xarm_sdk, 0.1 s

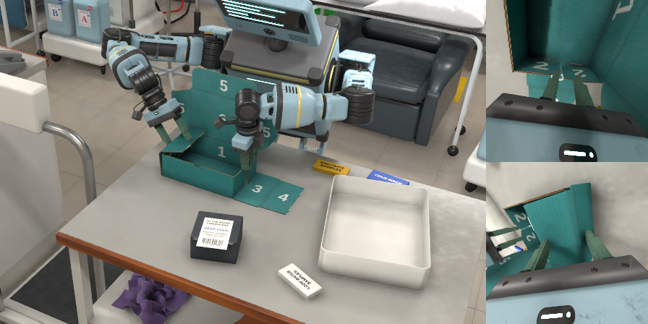R 498 -189 91, 6 57 -82, -8 -81 -58, 68. L 512 44 81, -14 1 -99, -99 9 14, 29. Base. Camera 2007 538 1114, -79 -27 -55, -35 94 5
right.set_servo_cartesian([497.8, -188.8, 90.6, -144.9, -0.3, -5.6])
right.set_gripper_position(528)
left.set_servo_cartesian([512.4, 43.6, 81.4, 171.9, -0.4, -95.3])
left.set_gripper_position(223)
base.move(0.0, 0.0, 0.0)

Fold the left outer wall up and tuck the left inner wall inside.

right.set_servo_cartesian([499.2, -184.3, 82.9, -152.2, 0.4, -5.6])
right.set_gripper_position(452)
left.set_servo_cartesian([511.1, 44.7, 66.6, 171.7, 0.0, -95.3])
left.set_gripper_position(240)
base.move(0.0, 0.1, 0.0)
